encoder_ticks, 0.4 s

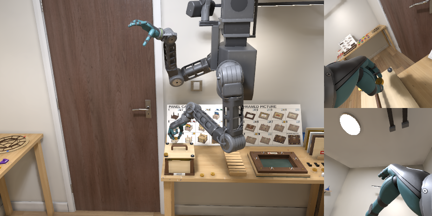R joints 61 7 -34 119 19 -56 50, 503 91 834, 53 77 -34, 48 6 88, 96, tips 15 -12 123, 21 106 124, 4 106 125, -13 107 122. L joints -7 11 -55 118 -31 -85 55, 322 -13 195, 1 0 -100, -100 -4 -1, 17, tips 15 -31 124, 24 -64 125, 7 -62 125, -10 -43 56. Torso joints 654. Base. Camera 210 1599 992, 11 -93 -35, -99 -11 -3
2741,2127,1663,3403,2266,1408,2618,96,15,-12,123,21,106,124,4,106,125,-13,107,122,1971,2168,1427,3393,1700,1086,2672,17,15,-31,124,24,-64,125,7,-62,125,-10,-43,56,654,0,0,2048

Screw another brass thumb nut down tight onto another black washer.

2742,2127,1663,3403,2266,1407,2618,96,15,-12,123,21,106,124,4,106,125,-13,107,122,2051,2099,1459,3243,1737,1146,2669,1,17,-47,119,22,-56,123,6,-56,122,-10,-43,56,654,0,0,2048
